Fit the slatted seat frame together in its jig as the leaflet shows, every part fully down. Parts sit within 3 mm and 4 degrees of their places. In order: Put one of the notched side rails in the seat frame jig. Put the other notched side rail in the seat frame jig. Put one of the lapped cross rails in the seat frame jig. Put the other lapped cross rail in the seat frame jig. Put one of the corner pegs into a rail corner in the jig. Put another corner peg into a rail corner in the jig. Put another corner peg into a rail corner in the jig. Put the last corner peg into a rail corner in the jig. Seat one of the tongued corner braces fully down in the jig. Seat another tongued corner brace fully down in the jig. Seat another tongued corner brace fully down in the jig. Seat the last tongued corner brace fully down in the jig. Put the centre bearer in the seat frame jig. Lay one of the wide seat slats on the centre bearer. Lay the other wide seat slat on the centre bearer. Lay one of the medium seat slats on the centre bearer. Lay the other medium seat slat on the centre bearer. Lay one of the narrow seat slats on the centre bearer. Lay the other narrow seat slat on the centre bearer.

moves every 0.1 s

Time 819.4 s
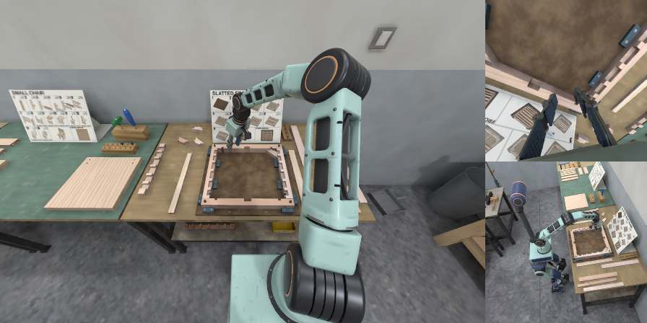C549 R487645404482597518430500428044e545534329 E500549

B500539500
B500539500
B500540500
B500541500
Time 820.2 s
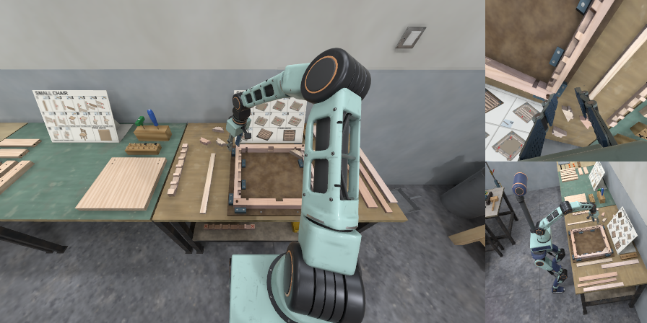C549 R487645404482597518430500428044e545534329 E500549

B500541500
B500540500
B500539500
B500539500
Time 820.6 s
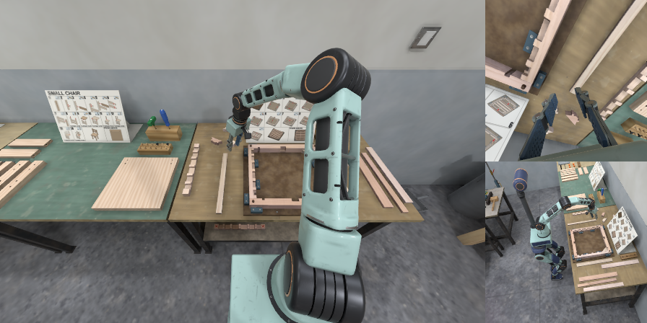C549 R487645404482597518430500428044e543534329 E500549

B500538499
B500537499
B500536500
B500535500
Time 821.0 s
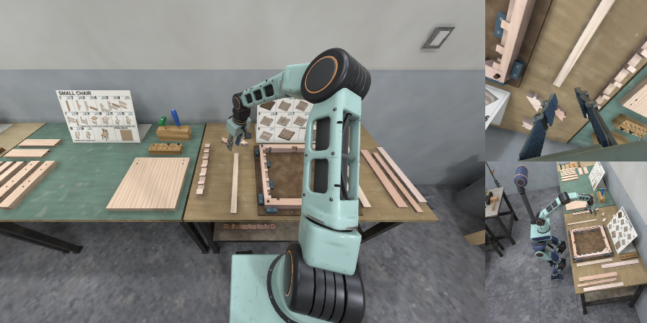C549 R487645404482597518430500428044e545534329 E500549

B500534500
B500533500
B500532500
B500530500
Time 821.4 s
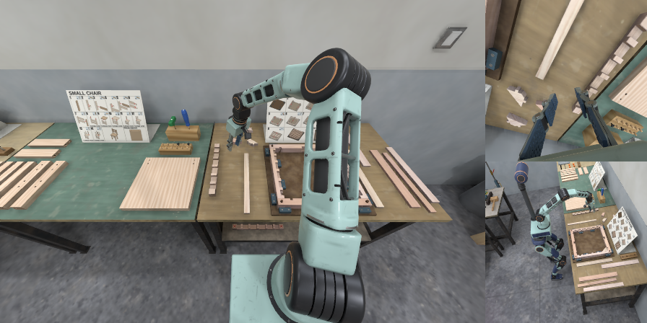C549 R487645404482597518430500428044e545534329 E500549

B500528500
B500527500
B500525499
B500523499
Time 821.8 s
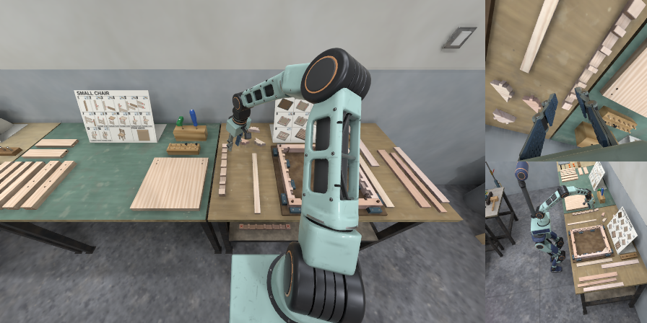C549 R487645404482597518430500428044e543534328 E500549

B500521500
B500519500
B500517500
B500515500
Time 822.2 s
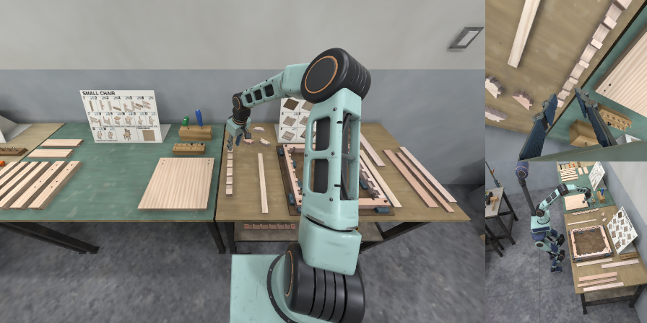C549 R487645404482597518430500428044e544534328 E500549

B500513500
B500511500
B500509500
B500507500
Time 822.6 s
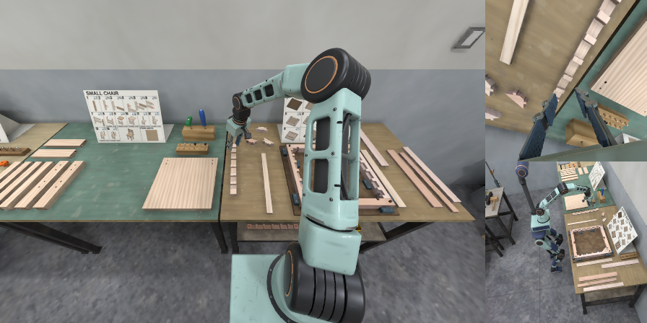C549 R487645404482597518430500428044e543534328 E500549

B500504500
hold
hold
hold
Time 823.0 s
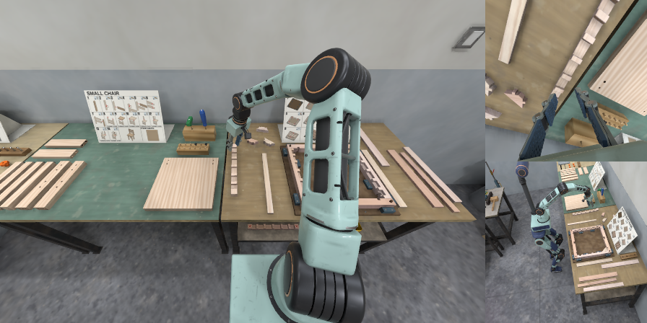C549 R487645404482597518430500428044e543534328 E500549

hold
R505500507500498499500
R512500515499497499500
R521501526498495498500
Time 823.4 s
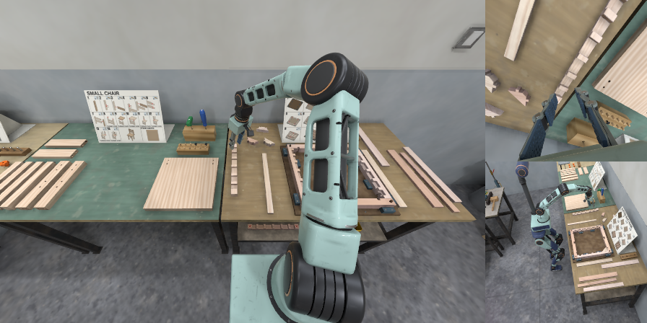C549 R490645408482597516433500426044e544536330 E500549

R527501534498492497500
R530501539498491496500
R531501540498491496500
R530504539498491497500
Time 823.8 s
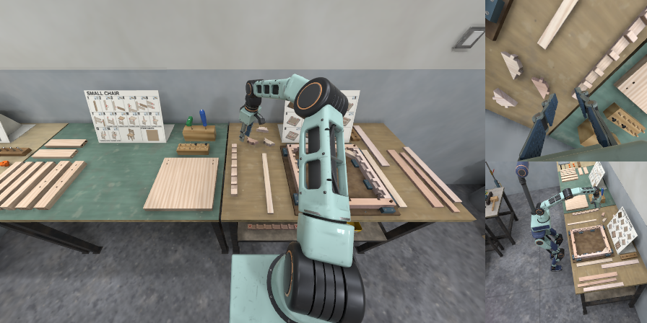C549 R503645425485598510444500417044e545550339 E500549

R529510538498491497500
R525519532499493497500
R517526523500495498500
R510524513
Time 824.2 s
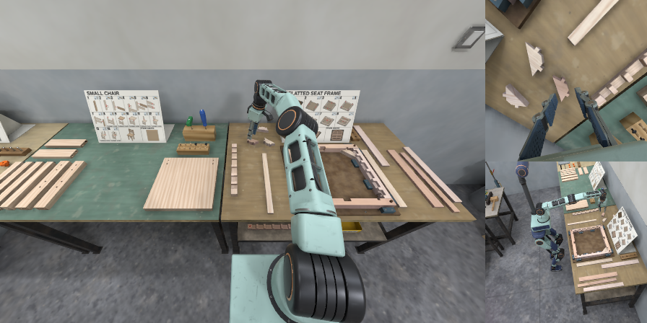C549 R512654437487599506452499412044e539573347 E500549

R504517506
R501507502
hold
hold
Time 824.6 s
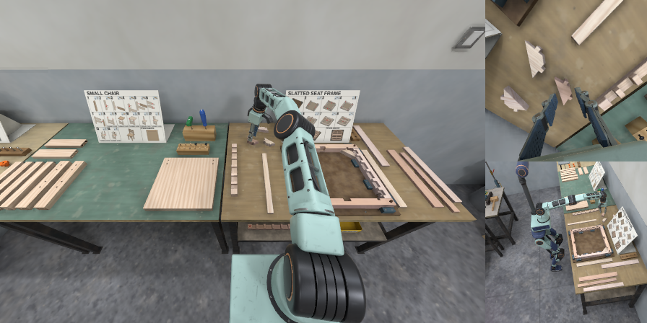C549 R512657438487599507452500412044e538576348 E500549

R500500501500500499500
hold
hold
R499504501
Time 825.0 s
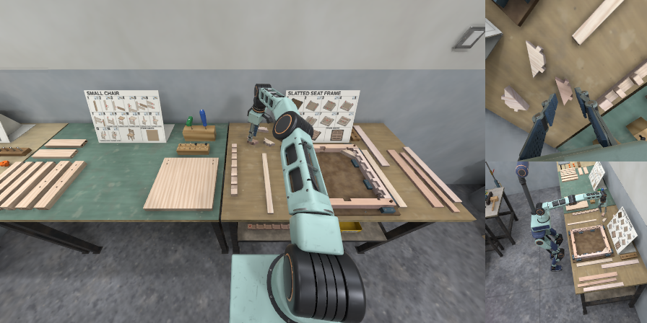C549 R512657438488599507452500412044e537577348 E500549

R498509502
R497514502
R498516502
R499512502
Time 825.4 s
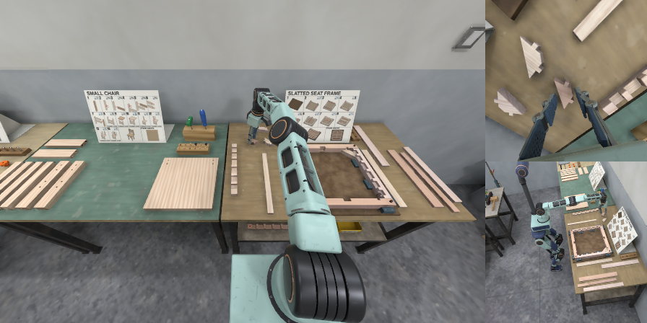C549 R511663439488599506452500412044e535582348 E500549

R500508500
hold
hold
R500500501
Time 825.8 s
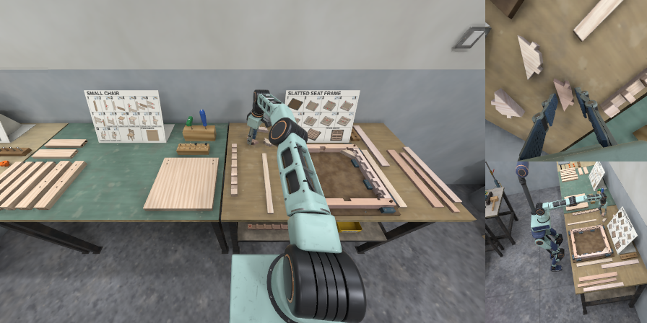C549 R511664439488599507452500412044e535583348 E500549

R500500501500499501478
hold
R500500500500500500500
hold
